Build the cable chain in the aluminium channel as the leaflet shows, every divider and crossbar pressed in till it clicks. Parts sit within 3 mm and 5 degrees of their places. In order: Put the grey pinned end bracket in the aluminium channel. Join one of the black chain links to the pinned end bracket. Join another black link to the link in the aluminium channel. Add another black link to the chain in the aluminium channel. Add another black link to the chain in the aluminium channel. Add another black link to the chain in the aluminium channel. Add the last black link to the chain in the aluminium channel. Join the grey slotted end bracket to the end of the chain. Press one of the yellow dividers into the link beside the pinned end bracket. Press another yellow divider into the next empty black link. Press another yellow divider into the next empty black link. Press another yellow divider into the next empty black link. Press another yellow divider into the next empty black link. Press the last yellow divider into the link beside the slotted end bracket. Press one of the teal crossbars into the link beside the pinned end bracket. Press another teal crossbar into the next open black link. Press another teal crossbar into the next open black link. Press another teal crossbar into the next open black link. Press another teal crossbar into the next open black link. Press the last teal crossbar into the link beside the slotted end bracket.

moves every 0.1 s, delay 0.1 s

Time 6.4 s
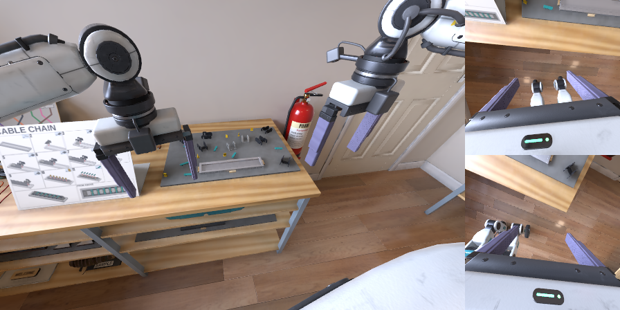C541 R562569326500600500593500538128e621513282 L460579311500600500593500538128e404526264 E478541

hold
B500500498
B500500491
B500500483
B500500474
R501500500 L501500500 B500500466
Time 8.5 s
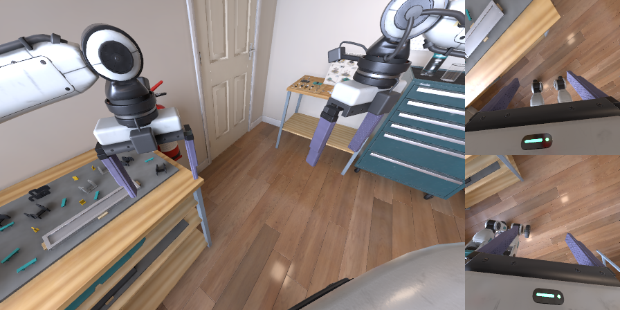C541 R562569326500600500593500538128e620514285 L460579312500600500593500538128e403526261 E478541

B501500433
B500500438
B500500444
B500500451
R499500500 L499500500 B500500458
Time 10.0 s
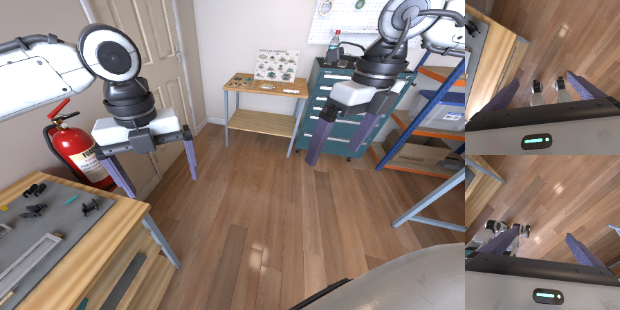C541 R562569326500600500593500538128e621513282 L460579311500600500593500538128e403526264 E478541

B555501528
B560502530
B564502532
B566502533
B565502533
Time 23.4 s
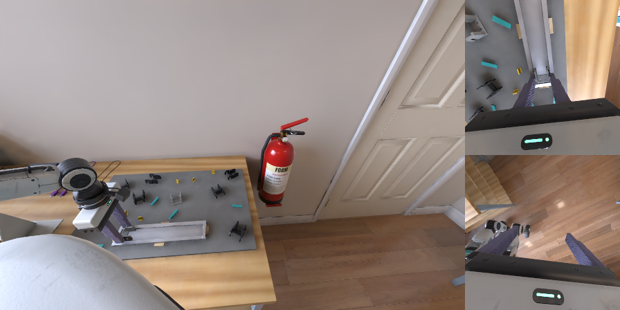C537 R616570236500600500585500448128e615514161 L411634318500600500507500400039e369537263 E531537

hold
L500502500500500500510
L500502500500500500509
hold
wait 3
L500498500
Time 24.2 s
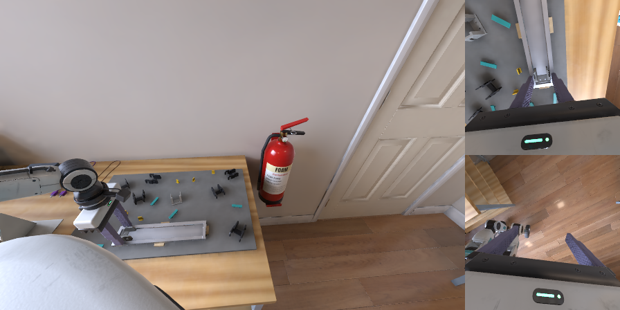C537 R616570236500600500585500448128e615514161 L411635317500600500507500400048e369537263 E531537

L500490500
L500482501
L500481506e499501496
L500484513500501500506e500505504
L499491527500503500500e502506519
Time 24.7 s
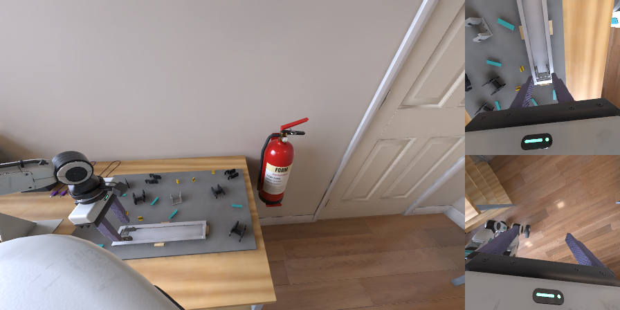C537 R616570236500600500585500448128e615514162 L411629319500600500507500400048e369537261 E531537

L499498540499504500500e505505534
L500500550500504500500e509506543
L499500555500505500500e512506544
L499500558501505500500e516505545
L500501558501505501500e519505545
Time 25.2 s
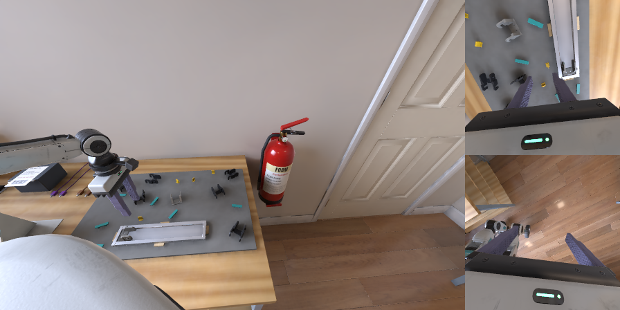C537 R616570236500600500585500448128e615514161 L410626341501600499500499400054e372540279 E531537

L499500558501505501500
L499500557501505500500
L499500552501504500500
L499501545501504501500
L498505532
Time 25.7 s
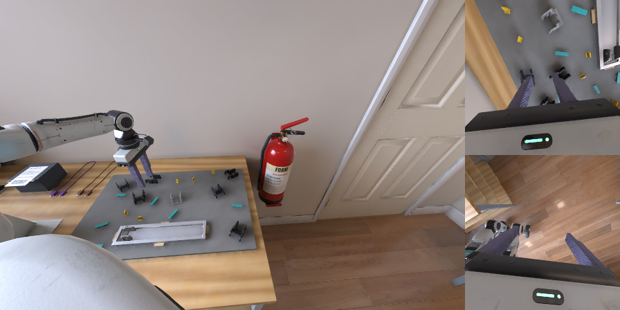C537 R616570236500600500585500448128e615514161 L410626372501600499491499400054e386542303 E531537

L499509519502502501500
L498507508
hold
hold
hold
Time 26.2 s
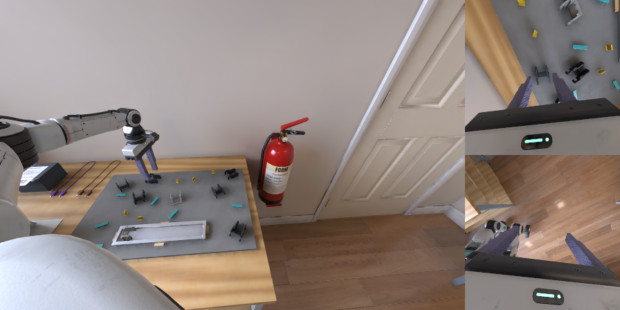C537 R616570236500600500585500448128e615514161 L410629382500600500488500401054e393544311 E531537

L499506500500499500500
L499512500
L500514500
L500512500
L500509500
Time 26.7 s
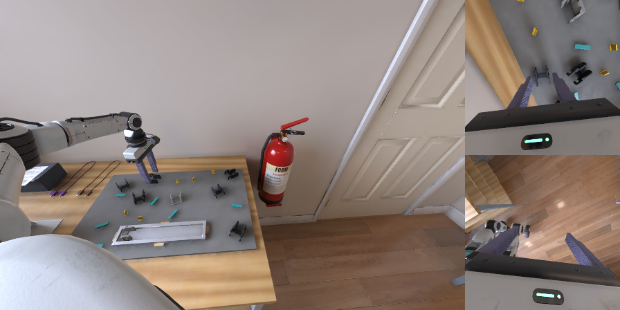C537 R616570236500600500585500448128e615514161 L410633382500600500488500401054e393545311 E531537

L500506500
L500504500
L500502500
hold
L500500500500500500460
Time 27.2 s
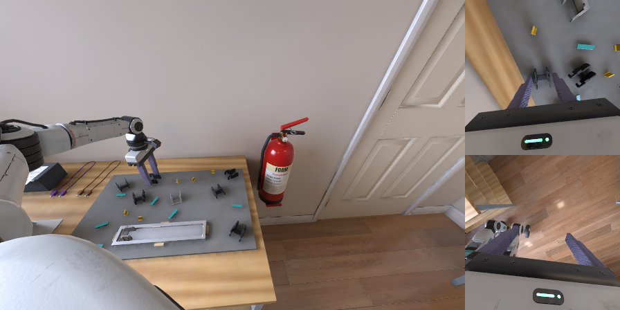C537 R616570236500600500585500448128e615514162 L410636382500600500488500401054e394546312 E531537

L500500500500500500460
L500500500500500500460
hold
L500500500500500500461
hold
L500499500
L500492500
L500483499
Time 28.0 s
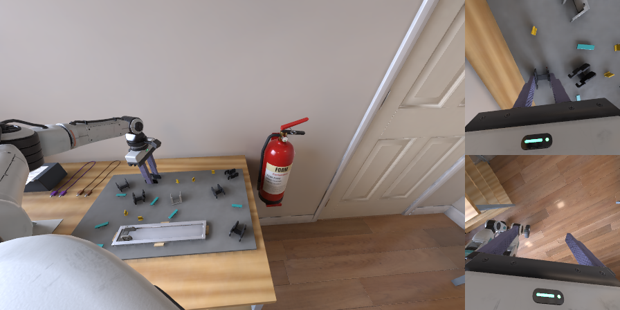C537 R616570236500600500585500448128e615514161 L410636382500600500488500401039e394546312 E531537

L501478494499499500500
L502477487498499500500
L504482474497498500500
L506489462496497500500
L508494452495496500500
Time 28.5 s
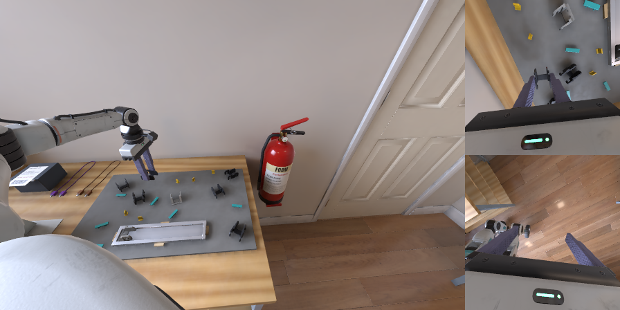C537 R616570236500600500585500448128e615514161 L411625375500600498490498400039e388543306 E531537

L509498445494495500500
L509500443493495500500
L509501442493495499500
Re500500499 L510501442493495499500e485500472
L510500443493495500500
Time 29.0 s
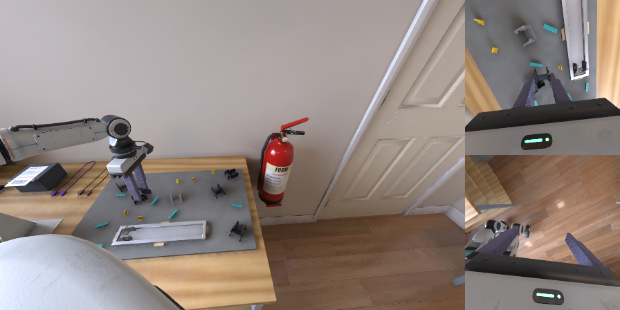C537 R616570236500600500585500448128e615514162 L415624350499600490498490401039e377540291 E531537

L509501449494495499500
L507504455494496499500
L505508468496497499500
L503510481497498500500
L502506492
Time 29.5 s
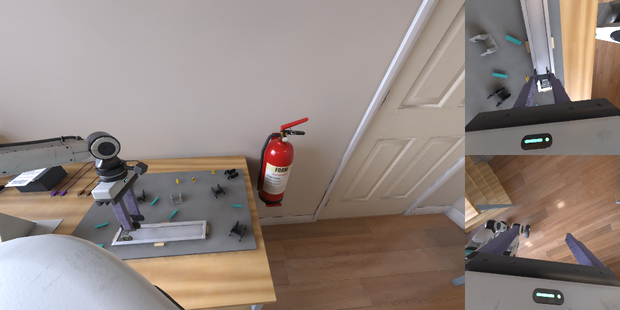C537 R616570236500600500585500448128e615514162 L419626321501598481507481402039e372540279 E531537

L501502497
hold
hold
L500502500
L500504500
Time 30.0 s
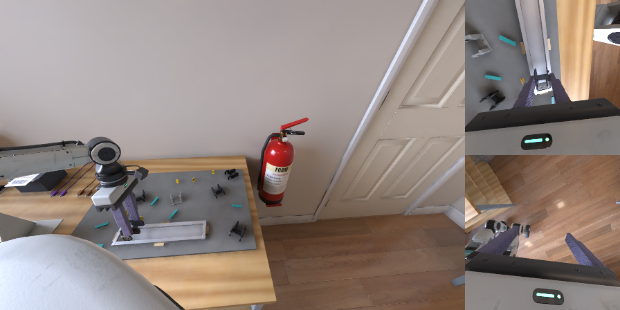C537 R616570236500600500585500448128e615514162 L420627319502598479508479403039e372539278 E531537

L500503499
L500501498
L499502498
L498504499
L498504500
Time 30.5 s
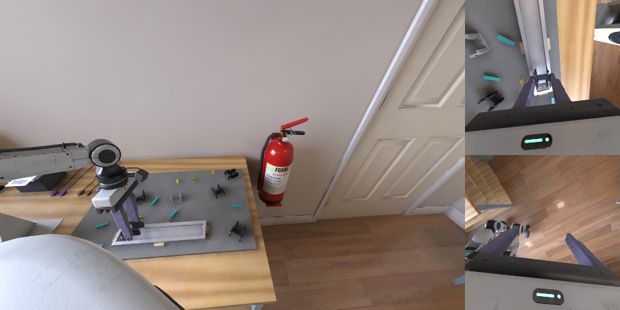C537 R616570236500600500585500448128e615514162 L420629318502598479507479402039e372539278 E531537

L499504500501500500500
L499505499507500501500
L499505499512500501500
L500506499513500501500e493499476
L500508499511500500500
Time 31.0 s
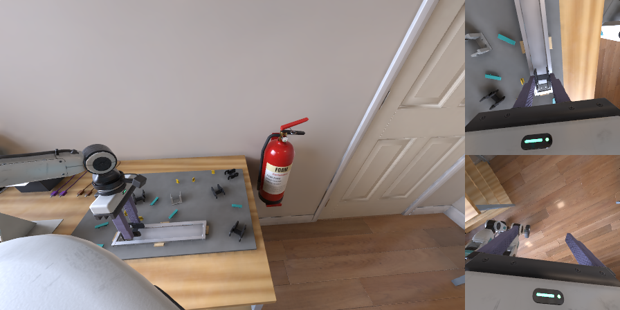C537 R616570236500600500585500448128e615514162 L419630318501599487507487401039e371538274 E531537

L500507499506500500500
hold
hold
hold
L500503500
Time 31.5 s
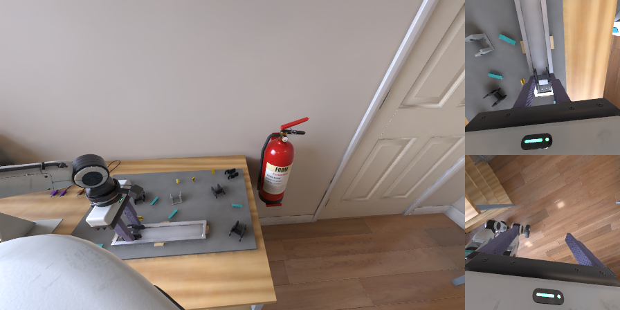C537 R616570236500600500585500448128e615514161 L420632318500600500507500400039e370538268 E531537

L500505501
L500506500
L500505500500500500510
L500502500500500500509
hold
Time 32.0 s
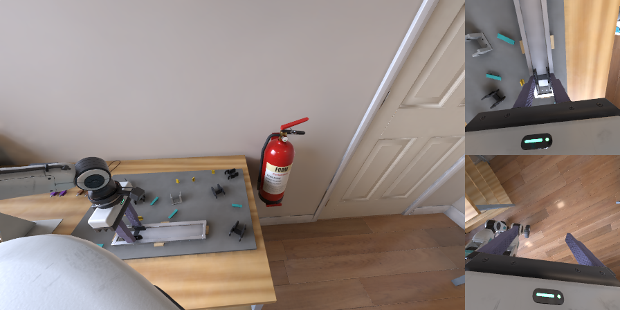C537 R616570236500600500585500448128e615514162 L420634318500600500507500400039e370538270 E531537

hold
L500499500
L500491500
L500482501
L499480504500504500500
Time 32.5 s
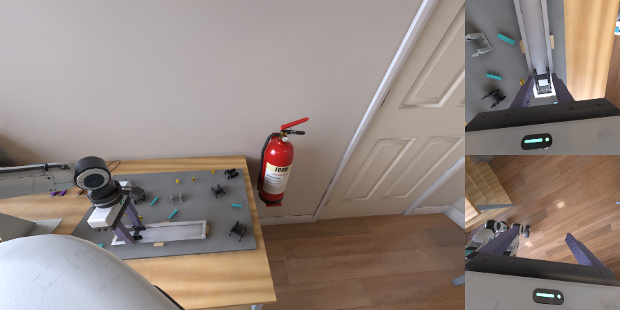C537 R616570236500600500585500448128e615514161 L420633318500600500507500400048e370538269 E531537

L496484510500509500506
L492491520500517500500
L489497529500526500500e503504515
L486500536500533500500e505505521
L485501541500536500500e506504524
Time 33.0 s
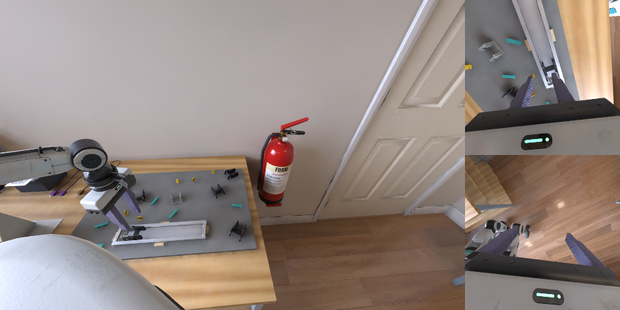C537 R616570236500600500585500448128e615514162 L416626327500600500482500402054e370538271 E531537

L484501543500538500500e507504526
L484500542501538500500
L486500538501534500500
L488501532501529501500
L491504523501521501500
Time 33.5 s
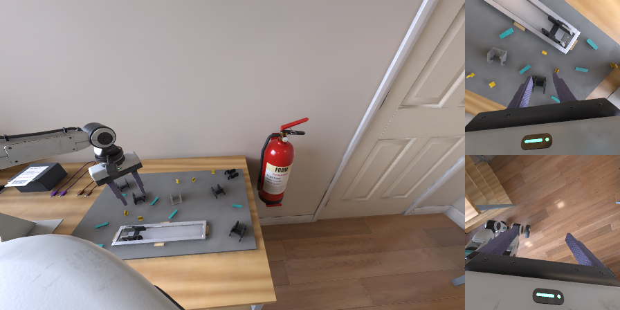C537 R616570236500600500585500448128e615514161 L409626347501600499427500431054e374540284 E531537

L494508514501513500500
L497507506501506500500
L499502502
hold
hold
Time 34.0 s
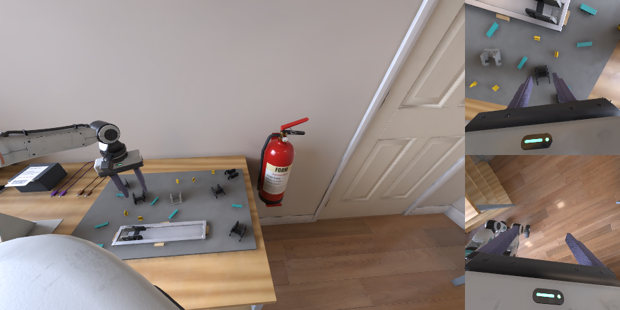C537 R616570236500600500585500448128e615514161 L405629356500600500411500455054e377541290 E531537

L500506500
L500512501
L500514501
L500512500
L500509500
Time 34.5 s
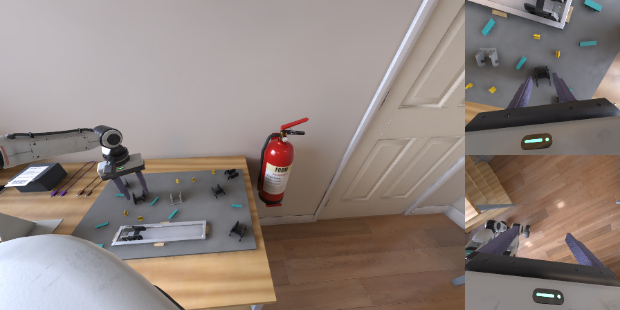C537 R616570236500600500585500448128e615514161 L405633356500600500411500454054e377541291 E531537

L500506500
L500504500
L500502500500500500460
L500501500500500500460
L500500500500500500460
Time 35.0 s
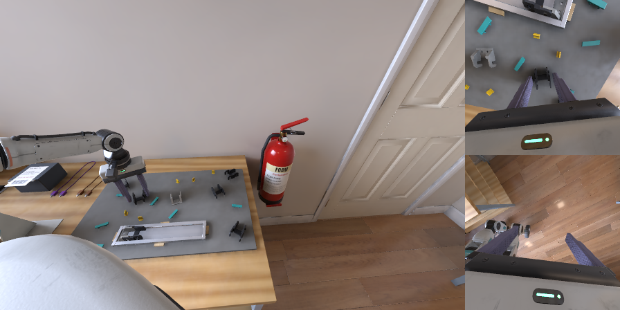C537 R616570236500600500585500448128e615514162 L405636356500600500411500454054e378541292 E531537

hold
L500500500500500500460
hold
L500499500
L500491500
L500483499
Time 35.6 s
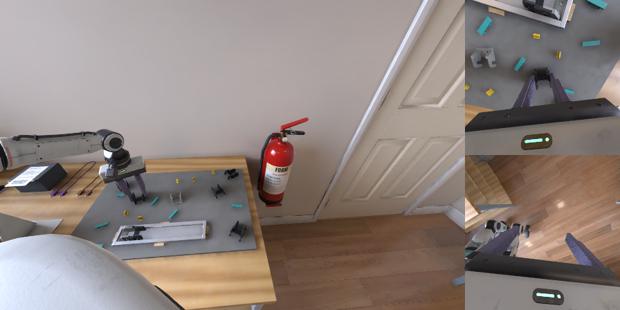C537 R616570236500600500585500448128e615514161 L405635356500600500411500454039e378541292 E531537

L502478495500496501500
L506477491499491502500
L512482482498483503500
L517489472497475503500
L521495465495468504500
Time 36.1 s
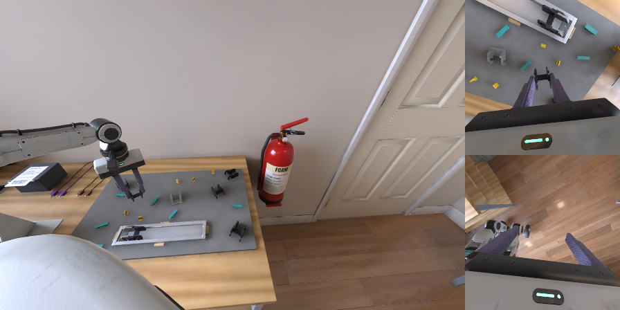C537 R616570236500600500585500448128e615514161 L409625350497600498422497438039e376540288 E531537

L524499460494463504500e498502498
L526500459493462503500e498503499
L526500459493462502500e499502498
L524501462493465501500
L521503468494470500500
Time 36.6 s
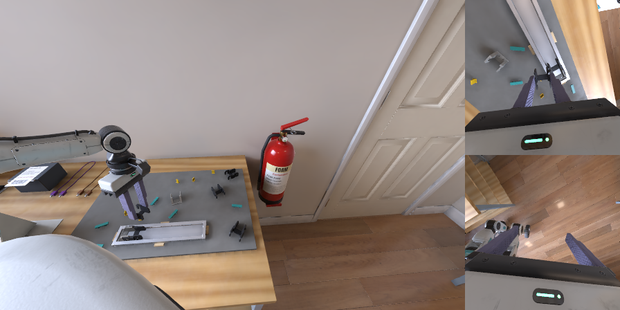C537 R616570236500600500585500448128e615514162 L421624331496599487473486405039e375540285 E531537

L515507478495479500500
L509510486497488500500
L505507494499494499500
hold
hold
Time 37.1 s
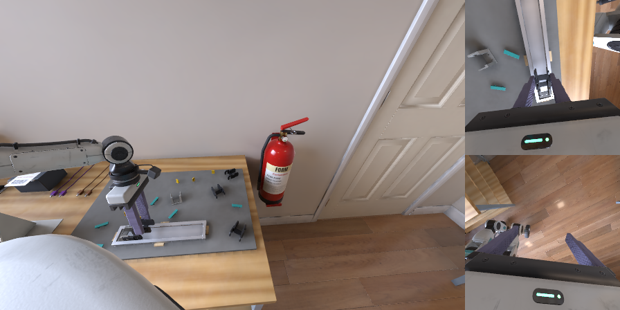C537 R616570236500600500585500448128e615514161 L428627320502598479508479402039e374540285 E531537

hold
L500502500
L499504499
L499503498
L500501497
L500502498
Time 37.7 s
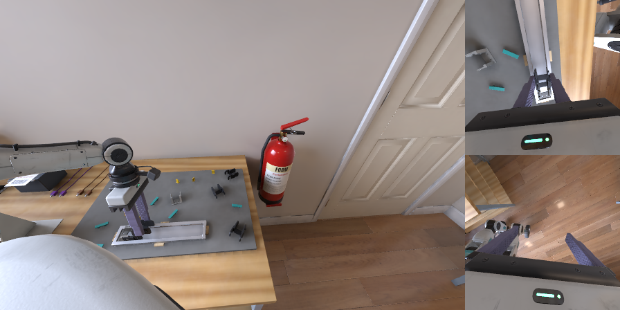C537 R616570236500600500585500448128e615514161 L428628319502598479507479402039e374540284 E531537

L499504499
L498504500
L499504499501500500500
L499505499506500501500
L499505499511500502500
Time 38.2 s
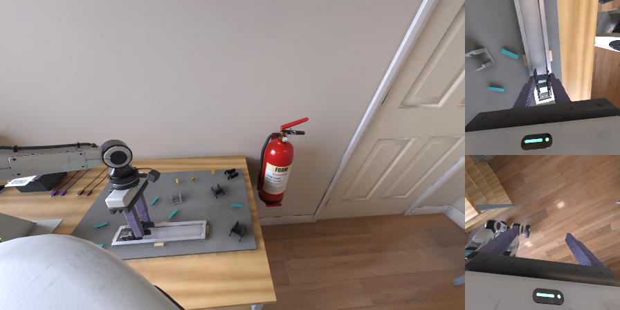C537 R616570236500600500585500448128e615514162 L428629319502598480507480402039e374539284 E531537

L500506499513500501500
L500508499511500500500
L500507499506500500500
hold
hold
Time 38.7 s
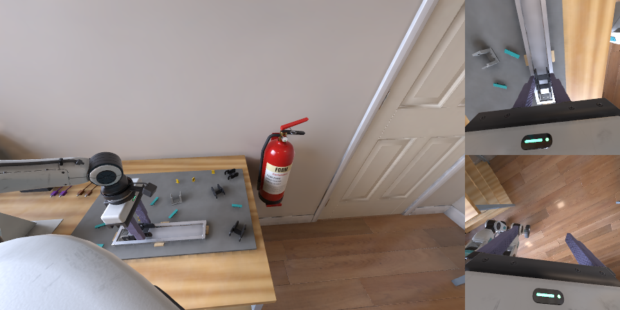C537 R616570236500600500585500448128e615514162 L428631319500600500507500400039e372538277 E531537

hold
L500503500
L500506501
L500506500
L500505500500500500510
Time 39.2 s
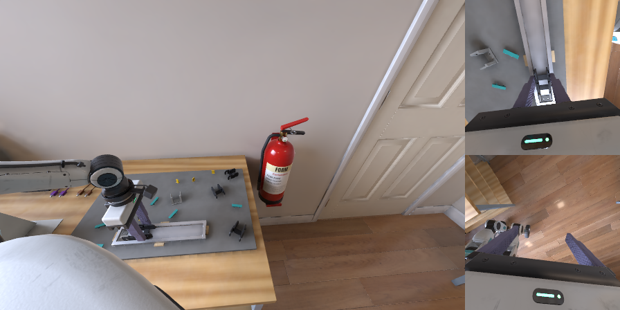C537 R616570236500600500585500448128e615514162 L428633319500600500507500400039e372538277 E531537

L500503500500500500509
hold
hold
L500498501
L500490500e497503493
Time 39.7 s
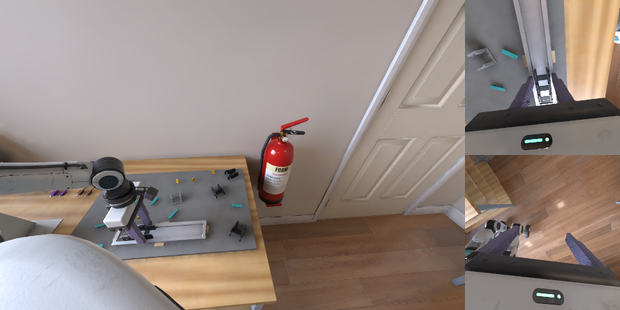C537 R616570236500600500585500448128e615514161 L428635319500600500507500400048e372538278 E531537

L501482500
L506480500500498500500
L514483501500494500506
L527491501500490500500
L539498501499486500500
